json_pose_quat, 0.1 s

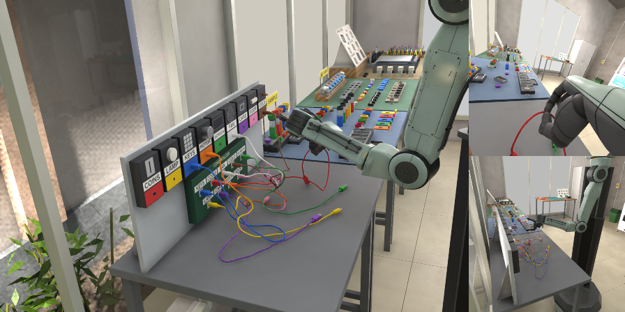R 140 -492 994, -18 -44 -88, -95 -17 27, 0, tips 23 45 129, 26 63 131, 8 54 76, -13 51 68. Base. Camera 825 767 1550, -26 -89 -36, -95 31 -8
{"arm": {"position": [0.140, -0.492, 0.994], "rotation": [0.233, 0.760, -0.602, 0.068], "gripper": 0.000, "thumb": [0.023, 0.045, 0.129], "index": [0.026, 0.063, 0.131], "middle": [0.008, 0.054, 0.076], "ring": [-0.013, 0.051, 0.068]}, "base": [0.000, 0.000, 0.000]}

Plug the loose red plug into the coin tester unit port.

{"arm": {"position": [0.140, -0.473, 0.977], "rotation": [0.225, 0.758, -0.610, 0.048], "thumb": [0.023, 0.054, 0.124], "index": [0.027, 0.055, 0.127], "middle": [0.008, 0.053, 0.077]}}
